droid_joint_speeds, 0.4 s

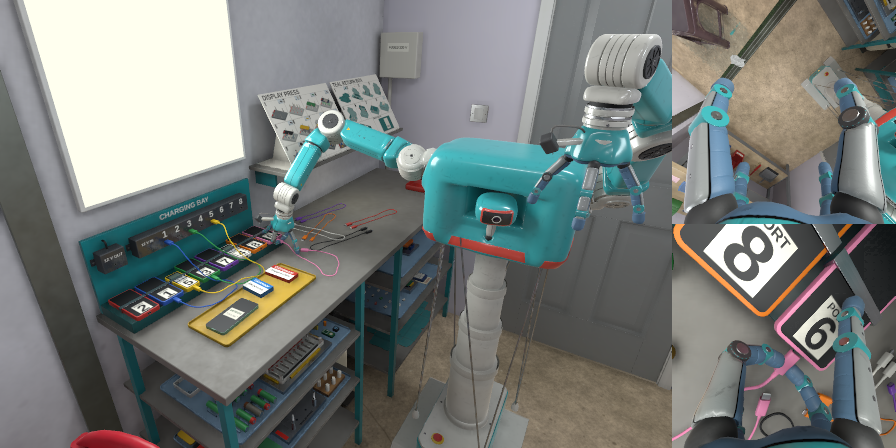R joints 43 110 -89 98 -93 47 5, 234 -705 36, -6 -27 -96, -100 0 6, 6, tips 0 -9 112, 81 0 120, 0 11 112, -82 0 118. L joints 127 35 -104 30 -52 114 -69, 538 219 488, 0 -1 -100, 0 -100 1, 126, tips 0 73 123, 73 0 123, 0 -73 123, -73 0 123. Torso joints 512. Base. Camera 1248 224 741, -75 -50 -42, -55 84 -2

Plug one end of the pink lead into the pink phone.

[-0.01, -0.01, 0.00, -0.05, -0.02, -0.01, 0.00, 1.00, 0.000, 0.000, 0.000, 0.000, 0.000, 0.000, 0.000, 0.000, 0.000, 0.010, 0.000, 0.005, 0.00, -0.01, 0.00, 0.00, 0.00, 0.00, 0.00, 0.00, 0.000, 0.000, 0.000, 0.000, 0.000, 0.000, 0.000, 0.000, 0.000, 0.000, 0.000, 0.000, 0.000, 0.000, 0.000, 0.000]
